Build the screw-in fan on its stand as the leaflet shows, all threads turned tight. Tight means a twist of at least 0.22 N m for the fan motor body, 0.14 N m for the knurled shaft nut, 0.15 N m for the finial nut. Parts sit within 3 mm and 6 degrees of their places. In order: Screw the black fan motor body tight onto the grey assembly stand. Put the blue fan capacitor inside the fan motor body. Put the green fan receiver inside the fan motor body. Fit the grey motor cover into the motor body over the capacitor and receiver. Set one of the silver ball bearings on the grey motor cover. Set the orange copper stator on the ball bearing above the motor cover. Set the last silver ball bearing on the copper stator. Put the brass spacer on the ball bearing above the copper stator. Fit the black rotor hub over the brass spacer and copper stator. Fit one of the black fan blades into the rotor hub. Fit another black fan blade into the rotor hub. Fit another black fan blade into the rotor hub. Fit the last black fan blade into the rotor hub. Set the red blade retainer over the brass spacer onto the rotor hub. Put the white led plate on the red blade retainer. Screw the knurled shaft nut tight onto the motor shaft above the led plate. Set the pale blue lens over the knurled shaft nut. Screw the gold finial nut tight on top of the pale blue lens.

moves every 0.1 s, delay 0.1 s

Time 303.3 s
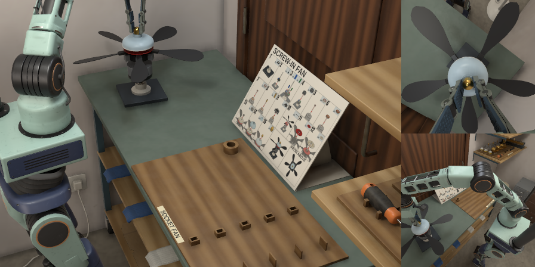C533 R439716751500600501404500529027e405627671

hold
hold
R501500500500484500500
R501501500500461500500
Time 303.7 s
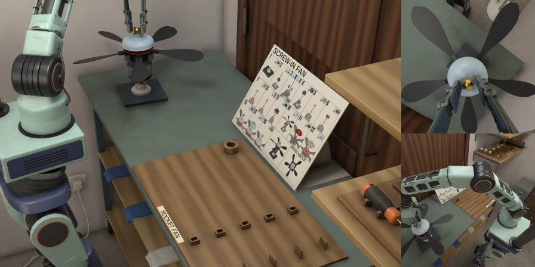C533 R439716751500600501403500526035e405627671

R501501500500448500500
R500500500500445500500
R500499500500445500500
R500500500500445500500
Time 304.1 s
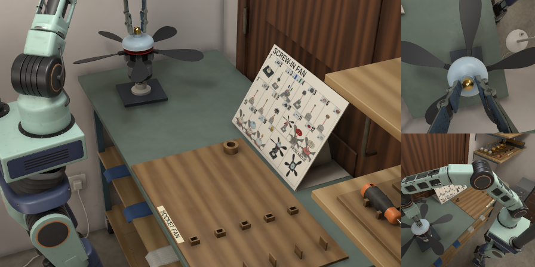C533 R439716751500600501413500451035e409627670

R500500500500445500500
R500500500500446500500
R500500500500446500500
R500500500500446500500
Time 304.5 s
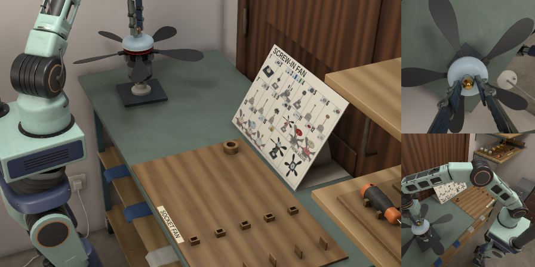C533 R439716751500600501477501403035e413627668

R500500500500445500500
R500500500499446500500
R500500500499446500500
R500500500500446501500
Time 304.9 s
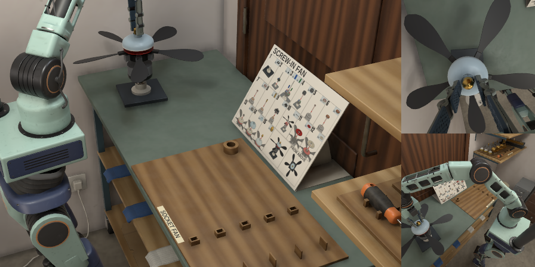C533 R439716751500600500557500418035e418627667

R500500500500445501500
R500500500500446500500
R500500500500446500500
R500500500500446500500e514504496
